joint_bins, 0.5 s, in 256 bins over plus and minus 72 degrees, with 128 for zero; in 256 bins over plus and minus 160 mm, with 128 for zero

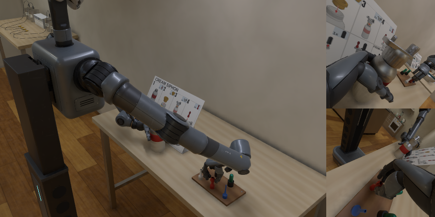R joints 28 59 -57 41 -57 78 42, 448 -433 66, 1 0 -100, -24 97 0, 24, tips 17 28 123, 26 69 124, 6 68 124, -13 40 66. L joints 49 36 -106 69 -110 -40 -102, 447 -46 92, -10 -95 -29, -99 11 0, 96, tips 17 11 123, 29 -104 124, 6 -105 125, -18 -105 121. Torso joints 808. Base. Camera -368 -1128 1010, 54 69 -49, 78 -62 -1

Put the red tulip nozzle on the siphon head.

128 128 128 128 128 128 128 72 128 126 128 128 128 128 128 127 129 128 128 128 128 128 128 128 128 128 128 255 128 126 129 128 130 128 128 129 128 128 130 128 128 128 128 128
